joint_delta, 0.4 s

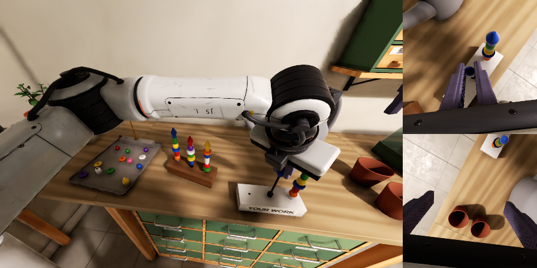R joints 155 55 -125 84 -58 115 -85, 392 -387 327, 0 0 -100, 94 34 0, 128. L joints 104 -2 -84 95 -100 76 54, 415 -181 160, 34 -36 -87, -72 -69 0, 16. Torso joints 307. Base. Head 6 35. Camera 158 9 443, 81 9 -57, 10 -99 0

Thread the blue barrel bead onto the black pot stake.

L452502448526438460532484 B500500500
